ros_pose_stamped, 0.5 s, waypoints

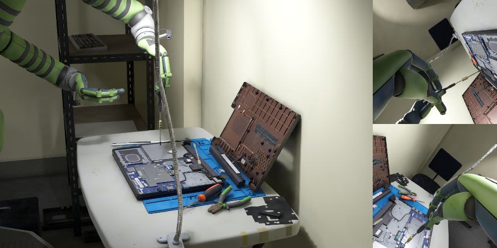R 646 -313 237, -2 -28 -96, 12 -95 28, 0, tips 17 34 147, 24 51 143, 5 46 140. L 541 -172 200, 90 -43 0, 43 90 1, 27, tips 15 -20 147, 23 -62 144, 6 -62 143. Camera 354 -1687 597, 25 92 -31, 97 -26 0
right_pose: {position: {x: 0.6457, y: -0.3125, z: 0.2370}, orientation: {x: 0.988, y: 0.060, z: -0.021, w: 0.141}}
right_gripper: {position: 0.0000}
right_thumb: {thumb_x: 0.0169, thumb_y: 0.0344, thumb_z: 0.1468}
right_index: {index_x: 0.0238, index_y: 0.0509, index_z: 0.1425}
right_middle: {middle_x: 0.0050, middle_y: 0.0461, middle_z: 0.1396}
left_pose: {position: {x: 0.5415, y: -0.1723, z: 0.2003}, orientation: {x: 0.158, y: 0.690, z: -0.154, w: 0.690}}
left_gripper: {position: 0.0273}
left_thumb: {thumb_x: 0.0146, thumb_y: -0.0200, thumb_z: 0.1468}
left_index: {index_x: 0.0235, index_y: -0.0622, index_z: 0.1440}
left_middle: {middle_x: 0.0057, middle_y: -0.0623, middle_z: 0.1435}

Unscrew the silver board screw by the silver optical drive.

right_pose: {position: {x: 0.6402, y: -0.2916, z: 0.2385}, orientation: {x: 0.954, y: 0.264, z: 0.009, w: 0.141}}
right_thumb: {thumb_x: 0.0167, thumb_y: 0.0483, thumb_z: 0.1453}
right_index: {index_x: 0.0208, index_y: 0.0386, index_z: 0.1369}
right_middle: {middle_x: 0.0052, middle_y: 0.0409, middle_z: 0.1362}
left_pose: {position: {x: 0.5412, y: -0.1725, z: 0.2004}, orientation: {x: 0.159, y: 0.690, z: -0.154, w: 0.689}}
left_gripper: {position: 0.0272}
left_thumb: {thumb_x: 0.0146, thumb_y: -0.0202, thumb_z: 0.1468}
left_index: {index_x: 0.0234, index_y: -0.0617, index_z: 0.1440}
